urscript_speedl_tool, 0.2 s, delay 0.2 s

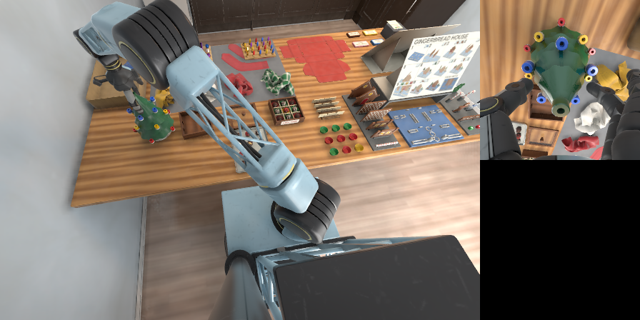R -489 632 619, -1 100 1, -36 -2 93, 91, tips 0 -58 176, 30 111 167, 0 56 178, -30 113 166. Base. Camera 1655, 0 90 43, 100 0 0

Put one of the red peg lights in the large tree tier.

speedl(in_tool([-0.006, 0.003, -0.153, 0.00, 0.00, 0.00]), a=5)
rq_move(101)
set_thumb([0.000, 0.000, 0.000])
set_index([0.000, 0.000, 0.000])
set_middle([0.000, 0.000, 0.000])
set_ring([0.000, 0.005, -0.005])
set_base([0.000, 0.000, 0.00])
